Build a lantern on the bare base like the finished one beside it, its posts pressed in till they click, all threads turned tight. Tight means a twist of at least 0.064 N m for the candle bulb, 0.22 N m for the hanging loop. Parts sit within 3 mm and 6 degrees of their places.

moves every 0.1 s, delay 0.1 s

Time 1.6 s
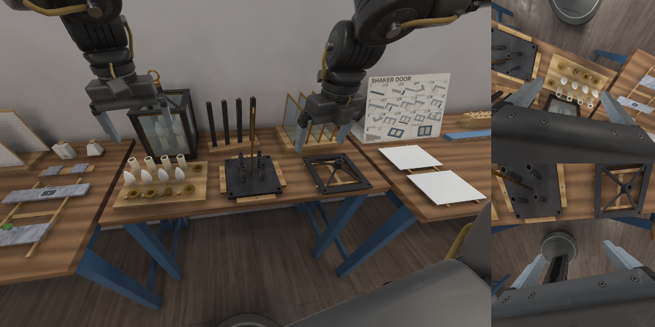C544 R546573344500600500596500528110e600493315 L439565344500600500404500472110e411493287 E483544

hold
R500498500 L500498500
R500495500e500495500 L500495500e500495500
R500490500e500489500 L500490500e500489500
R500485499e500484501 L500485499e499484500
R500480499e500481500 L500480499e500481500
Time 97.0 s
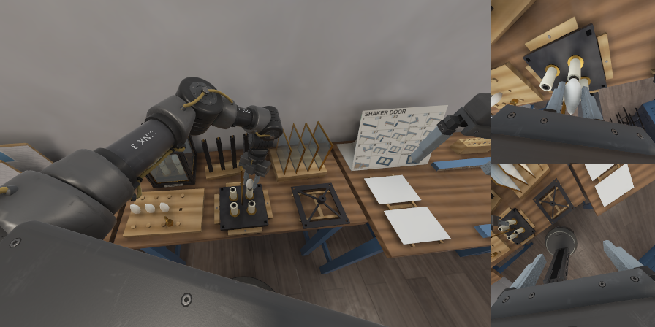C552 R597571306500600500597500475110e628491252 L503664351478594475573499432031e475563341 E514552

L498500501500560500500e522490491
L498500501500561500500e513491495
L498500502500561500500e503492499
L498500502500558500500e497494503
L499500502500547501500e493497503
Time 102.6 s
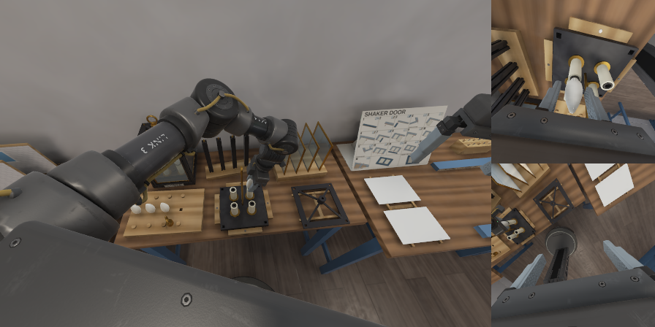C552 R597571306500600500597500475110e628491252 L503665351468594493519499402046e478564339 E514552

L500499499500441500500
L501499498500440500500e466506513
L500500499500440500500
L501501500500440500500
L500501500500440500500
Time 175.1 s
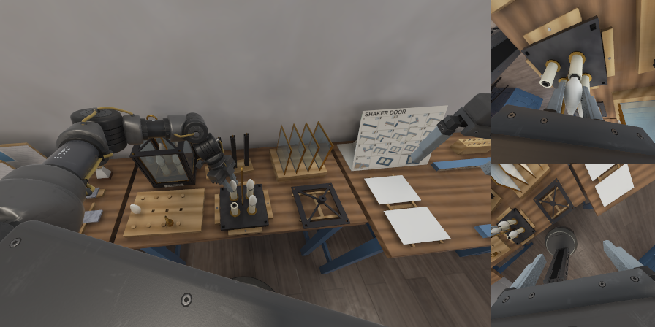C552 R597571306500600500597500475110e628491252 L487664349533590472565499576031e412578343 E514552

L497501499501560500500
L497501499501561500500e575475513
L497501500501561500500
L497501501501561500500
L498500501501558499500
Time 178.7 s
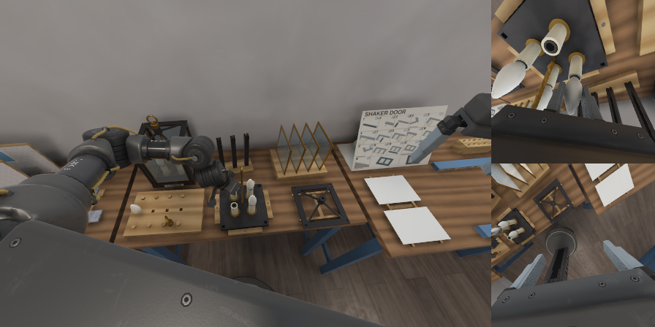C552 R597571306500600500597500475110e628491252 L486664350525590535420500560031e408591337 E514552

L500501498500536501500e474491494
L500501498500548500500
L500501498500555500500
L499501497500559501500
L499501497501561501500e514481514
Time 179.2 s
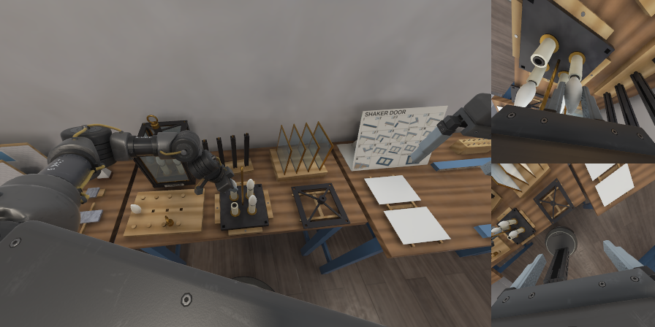C552 R597571306500600500597500475110e629491252 L487664350542590508481500598031e399586336 E514552

L499501497501561501500e529475521
L498501498501560500500
L498501498501559500500
L497501499501560500500e564475521
L497501499501560500500
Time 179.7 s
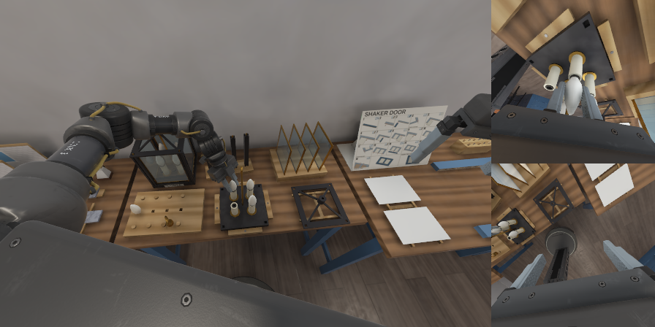C552 R597571306500600500597500475110e628491252 L487665348531590469572500570031e415577344 E514552

L497501500502560500500
L497501501502560500500
L497500501501560499500
L498500502501555499500
L498500502501543499500
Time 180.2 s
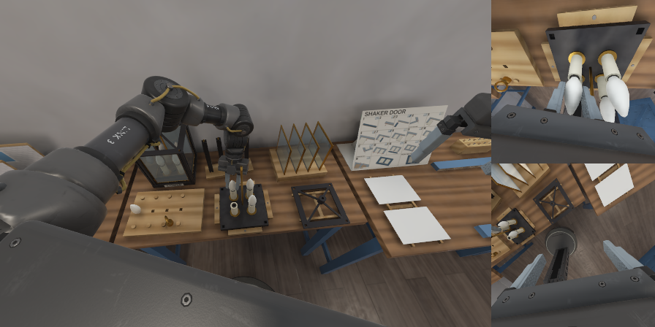C552 R597571306500600500597500475110e628491252 L485665348483590460592499460031e458564347 E514552

L499500502500528499515
hold
L500500501500503500500
hold
hold
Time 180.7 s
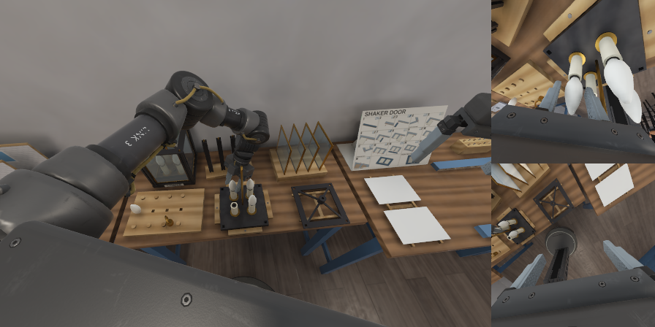C552 R597571306500600500597500475110e628491252 L485665349471590468573499431046e465562345 E514552

hold
hold
L500500500
L500500500500489499500
L500500499500467499500
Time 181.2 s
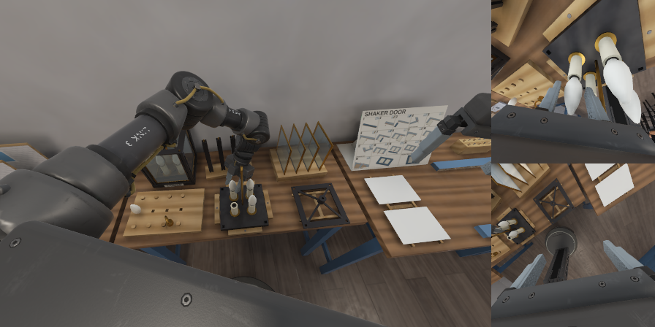C552 R597571306500600500597500475110e628491252 L485665349472590468574499433046e463562346 E514552

L500500499500448500500
L500501499500441500500
L501501499500439500500
L501500500500439500500
L502499501500440500500
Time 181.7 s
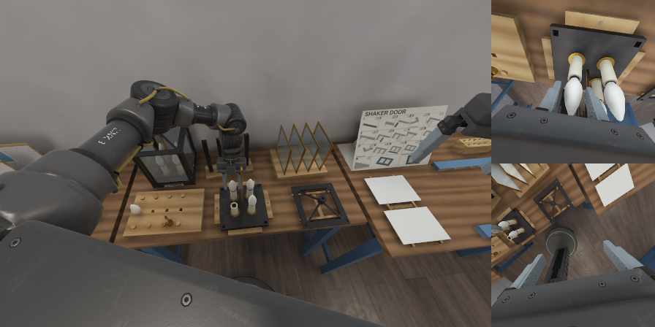C552 R597571306500600500597500475110e629491252 L486665348509591459598500521046e431572347 E514552

L502499501500439499500
L502499501500440499500e439521479
L501500501500439500500
L502500501500439500500
L501500501500440499500
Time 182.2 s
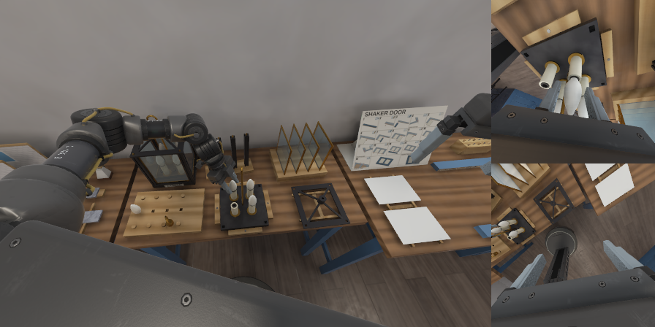C552 R597571306500600500597500475110e629491252 L487665349540591490527499596046e402584338 E514552

L501500502500445499500e488515489
L500500502500457499500
L500500501500472500481
L500500501500487500500
hold
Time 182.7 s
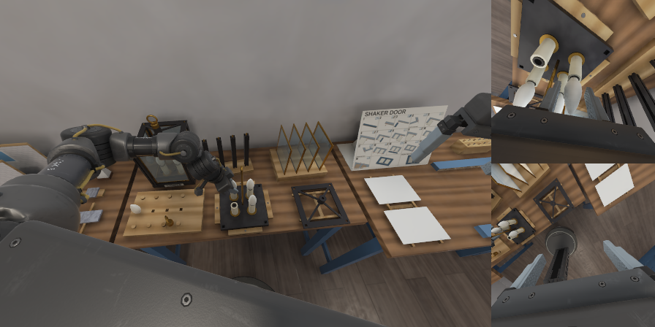C552 R597571306500600500597500475110e628491252 L487664350537590521453499588045e400589335 E514552

hold
hold
hold
L500501499500511500495
L500501498500534500500
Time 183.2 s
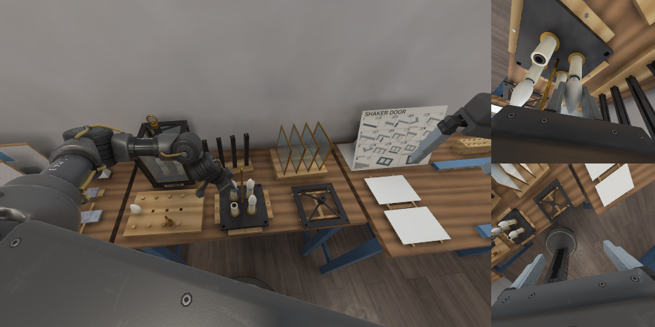C552 R597571306500600500597500475110e628491252 L487665350537590521453499588031e399588334 E514552

L500501498500552500500
L499501498500560501500e514481514
L499501498500560501500
L498501498501560501500
L498501498501561501500
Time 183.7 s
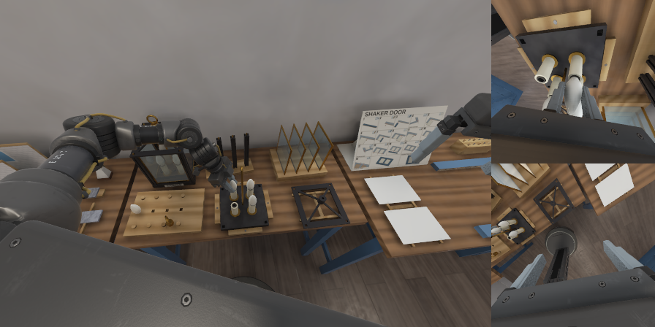C552 R597571306500600500597500475110e628491252 L487665349539590481545499590031e409580342 E514552

L498501499501561500500e565475522
L497501499501560500500
L497501500501559500500
L497501500501560500500
L497501501501560500500
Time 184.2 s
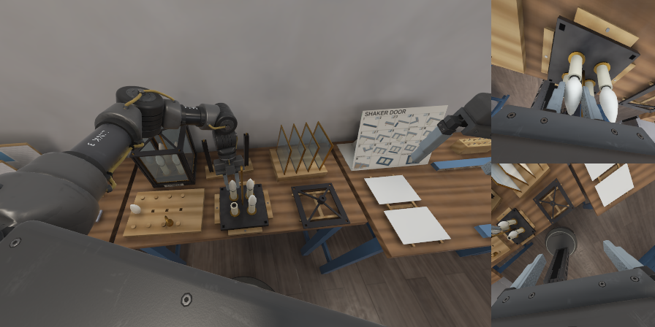C552 R597571306500600500597500475110e628491252 L486665348502590456600499502031e445568348 E514552

L498500502501555500500
L498500502501543499500
L499500502501528499515
L499500501500513500500
hold
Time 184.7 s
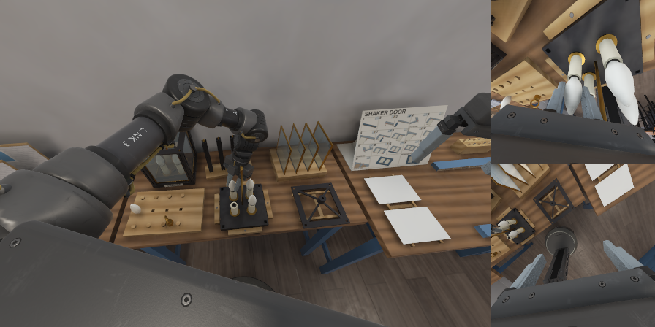C552 R597571306500600500597500475110e628491252 L485665349471590468573499432031e464564345 E514552

hold
hold
hold
L501500499500489500500
L501500499501466499500
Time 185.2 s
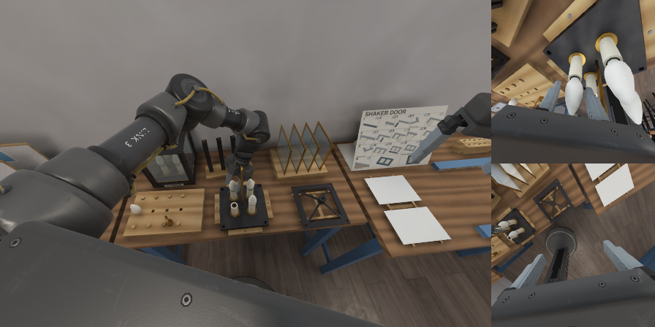C552 R597571306500600500597500475110e628491252 L485665349471590468574499432046e463564345 E514552

L501501499501448499500
L499501500500441500500e436514506
L500501500499439500500
L502500500499440499500
L503499499500440499500
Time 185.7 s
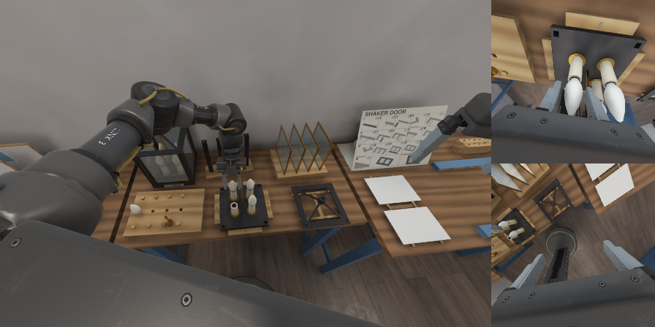C552 R597571306500600500597500475110e629491252 L486665348509591459598500521046e431573347 E514552

L502499500500440500500e431522483
L502500501500439500500
L501500501500440499500
L501500501500440499500
L501500502500440500500e476517483
